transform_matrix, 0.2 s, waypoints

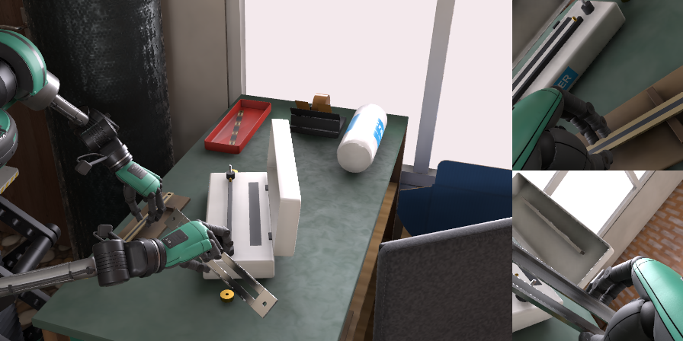R 645 -205 131, 44 42 -79, 57 54 61, 34, tips 14 21 124, 24 70 125, 6 70 126, -10 43 56, -22 42 51. L 427 36 30, -1 0 -100, -98 19 1, 11, tips 15 -34 124, 25 -59 126, 6 -60 125, -10 -40 62, -21 -40 56. Base. Camera 854 -1092 847, -12 85 -50, 99 14 -1
right matrix: -0.688 0.573 0.445 0.645 0.726 0.542 0.424 -0.205 0.002 0.615 -0.789 0.131; gripper: 0.034; thumb: 0.014 0.021 0.124; index: 0.024 0.070 0.125; middle: 0.006 0.070 0.126; ring: -0.010 0.043 0.056; little: -0.022 0.042 0.051
left matrix: -0.189 -0.982 -0.007 0.427 -0.982 0.189 -0.004 0.036 0.005 0.006 -1.000 0.030; gripper: 0.011; thumb: 0.015 -0.034 0.124; index: 0.025 -0.059 0.126; middle: 0.006 -0.060 0.125; ring: -0.010 -0.040 0.062; little: -0.021 -0.040 0.056
base: 0.000 0.000 0.000

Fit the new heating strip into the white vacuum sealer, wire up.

right matrix: -0.688 0.573 0.445 0.644 0.726 0.542 0.424 -0.205 0.002 0.615 -0.789 0.131; gripper: 0.019; thumb: 0.018 0.058 0.111; index: 0.022 0.052 0.120; middle: 0.005 0.055 0.120; ring: -0.010 0.044 0.056
left matrix: -0.189 -0.982 -0.006 0.427 -0.982 0.189 -0.004 0.036 0.005 0.006 -1.000 0.039; gripper: 0.000; thumb: 0.017 -0.055 0.117; index: 0.022 -0.048 0.122; middle: 0.005 -0.050 0.120; ring: -0.010 -0.040 0.060; little: -0.020 -0.040 0.055
base: 0.000 0.000 -0.001
